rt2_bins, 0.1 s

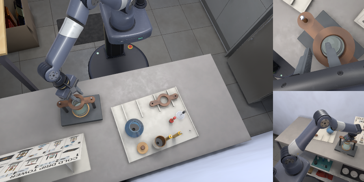R 494 -342 161, 23 32 -92, 81 -58 0, 32. Base. Camera 878 -243 1103, -33 19 -92, 28 95 9

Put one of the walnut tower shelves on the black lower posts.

0 128 128 128 128 128 128 173 128 128 128
